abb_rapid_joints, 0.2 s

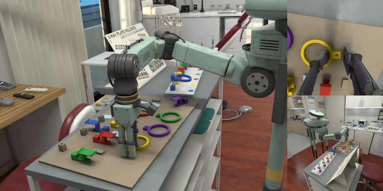R joints -11 105 -84 107 106 -92 93, 415 432 28, 0 0 -100, -43 90 0, 42. Torso joints 616. Base. Camera -137 894 468, 67 -64 -37, -71 -70 -7
MoveAbsJ [-11.1,105.4,-83.5,106.8,106.3,-91.6,93.3], vmax, fine, tool0;
g_MoveTo 41.9;
Set_torso [616.4];
Set_base [0.0,0.0,0.0];

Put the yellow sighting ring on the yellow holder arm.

g_MoveTo 17.9;
Set_base [-0.2,-0.2,0.0];
